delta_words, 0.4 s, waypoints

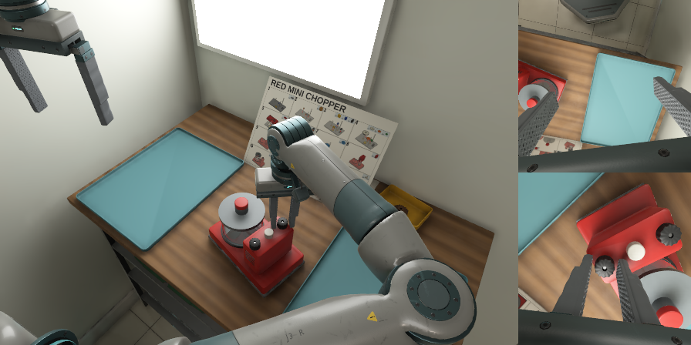R 57 656 487, 0 100 1, -100 0 -8, 33. L -332 342 497, 0 100 0, -96 0 27, 128. Camera 803, 0 71 71, 100 0 0

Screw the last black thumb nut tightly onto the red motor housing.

R down 1 near 1 ccw 3 close 14 L right 0 tipaway 0
